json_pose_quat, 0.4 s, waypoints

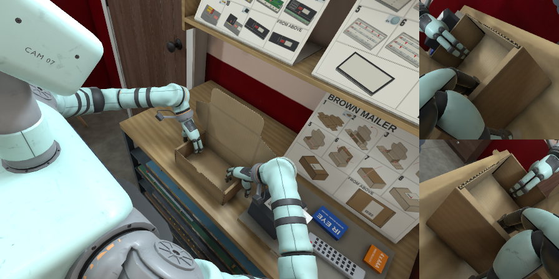R 433 -118 882, 0 1 -100, 0 100 1, 67, tips 13 0 105, 18 80 106, 3 79 105. L 434 112 882, 0 0 -100, 1 100 0, 40, tips 13 -13 104, 18 -65 105, 4 -66 106. Base. Camera 43 -311 1536, 52 45 -72, 71 -70 7
{"right": {"position": [0.433, -0.118, 0.882], "rotation": [0.001, 0.000, 1.000, 0.005], "gripper": 0.067, "thumb": [0.013, 0.000, 0.105], "index": [0.018, 0.080, 0.106], "middle": [0.003, 0.079, 0.105]}, "left": {"position": [0.434, 0.112, 0.882], "rotation": [0.001, -0.004, -1.000, -0.001], "gripper": 0.040, "thumb": [0.013, -0.013, 0.104], "index": [0.018, -0.065, 0.105], "middle": [0.004, -0.066, 0.106]}, "base": [0.000, 0.000, 0.000]}

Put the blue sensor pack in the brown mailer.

{"right": {"rotation": [0.001, 0.005, 1.000, 0.006], "gripper": 0.081, "thumb": [0.013, -0.008, 0.104], "index": [0.018, 0.087, 0.104], "middle": [0.003, 0.087, 0.105]}, "left": {"thumb": [0.013, -0.012, 0.105], "middle": [0.004, -0.066, 0.105]}, "base": [0.000, -0.001, 0.000]}
